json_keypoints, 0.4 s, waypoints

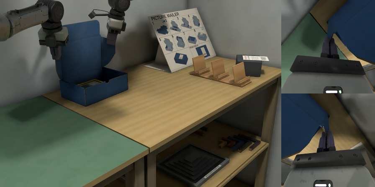R 391 -232 191, 18 18 -97, 84 -54 5, 2. L 364 47 191, 21 -14 -97, -72 -69 -5, 2. Base. Camera -703 603 488, 68 -63 -37, -68 -73 -2
{"right": {"points": [369.5, -253.4, 307.5, 381.4, -225.9, 190.8, 400.1, -237.9, 192.0]}, "left": {"points": [338.9, 63.9, 307.4, 355.8, 39.1, 190.7, 371.8, 54.4, 191.9]}, "base": [0.0, 0.0, 0.000]}

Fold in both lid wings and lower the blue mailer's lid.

{"right": {"points": [340.4, -241.5, 301.3, 367.6, -216.4, 186.7, 380.5, -231.6, 188.2]}, "left": {"points": [312.6, 47.0, 301.8, 343.9, 27.5, 187.1, 353.7, 44.8, 188.6]}, "base": [0.0, 0.2, 0.000]}
